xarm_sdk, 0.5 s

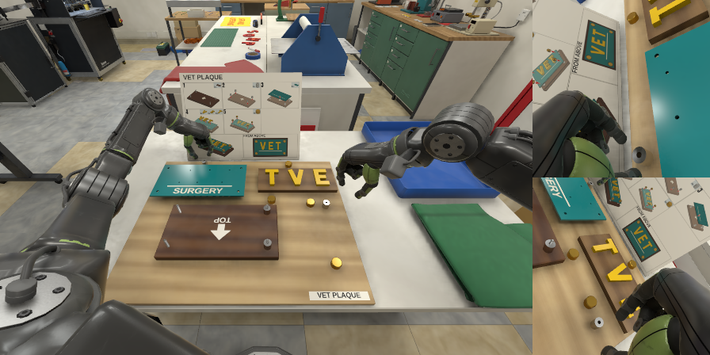R 485 -6 168, 1 0 -100, 52 85 0, 17, tips 15 24 124, 16 70 126, 6 43 74, -10 40 66, -21 39 60. L 552 477 60, -1 0 -100, -69 72 1, 17, tips 15 -25 125, 15 -69 125, 6 -44 74, -10 -40 66, -21 -39 60. Base. Camera 98 35 531, 65 29 -70, 40 -92 0
right.set_servo_cartesian([484.5, -5.7, 168.3, 179.9, 0.4, 148.7])
right.set_gripper_position(154)
right.move_thumb(15.1, 24.4, 124.2)
right.move_index(15.5, 70.2, 125.8)
right.move_middle(6.2, 43.4, 74.0)
right.move_ring(-10.0, 40.2, 66.0)
right.move_little(-21.2, 39.1, 59.6)
left.set_servo_cartesian([552.0, 477.2, 59.5, 179.5, -0.2, -136.2])
left.set_gripper_position(148)
left.move_thumb(15.2, -24.8, 124.6)
left.move_index(15.3, -69.2, 125.3)
left.move_middle(6.2, -43.7, 74.3)
left.move_ring(-9.9, -40.1, 65.9)
left.move_little(-21.5, -39.2, 59.5)
base.move(0.0, 0.0, 0.0)

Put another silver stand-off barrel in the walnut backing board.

right.set_gripper_position(156)
right.move_thumb(15.2, 24.6, 124.2)
right.move_index(15.1, 70.3, 125.8)
right.move_middle(6.1, 43.5, 74.2)
right.move_ring(-10.0, 39.8, 65.8)
right.move_little(-20.9, 39.0, 59.6)
left.set_servo_cartesian([551.4, 473.1, 51.1, 179.5, -0.3, -136.7])
left.move_thumb(15.3, -24.4, 124.8)
left.move_index(15.3, -69.4, 125.0)
left.move_middle(6.1, -43.7, 74.7)
left.move_ring(-10.0, -40.5, 66.5)
left.move_little(-21.2, -39.2, 59.9)
